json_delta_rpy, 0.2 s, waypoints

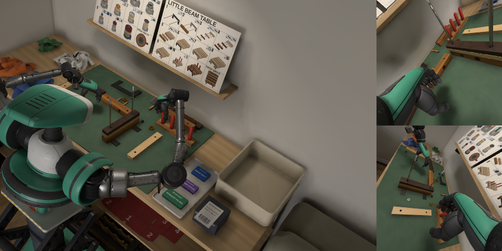R 539 -145 1091, 0 0 -100, 45 89 0, 52, tips 15 13 124, 21 80 125, 4 80 125, -13 81 122, -27 83 110. L 505 285 938, 0 -1 -100, -88 48 -1, 53, tips 15 -13 124, 21 -81 125, 4 -81 125, -13 -82 121, -28 -84 109. Base. Camera -521 -910 2232, 64 37 -67, 60 -79 14

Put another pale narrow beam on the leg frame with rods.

{"right": {"position": {"x": 1.1, "y": 0.8, "z": 0.7}, "thumb": {"thumb_x": 0.1, "thumb_y": 0.6, "thumb_z": 0.0}, "index": {"index_x": 0.0, "index_y": 0.4, "index_z": 0.0}, "middle": {"middle_x": 0.0, "middle_y": -0.9, "middle_z": -0.1}, "ring": {"ring_x": 0.1, "ring_y": -1.4, "ring_z": 0.0}, "little": {"little_x": 0.0, "little_y": 0.2, "little_z": -0.2}}, "left": {"position": {"x": 8.8, "y": 52.8, "z": -5.4}, "rotation": {"roll": 0.0, "pitch": 0.0, "yaw": 20.6}, "thumb": {"thumb_x": 0.0, "thumb_y": 0.2, "thumb_z": 0.0}, "index": {"index_x": -0.1, "index_y": 0.2, "index_z": 0.0}, "middle": {"middle_x": 0.1, "middle_y": 0.4, "middle_z": 0.0}, "ring": {"ring_x": 0.0, "ring_y": 0.8, "ring_z": 0.0}, "little": {"little_x": 0.2, "little_y": 0.5, "little_z": 0.0}}, "base": {"forward": -0.2, "left": 0.1, "turn_left": 0.0}}
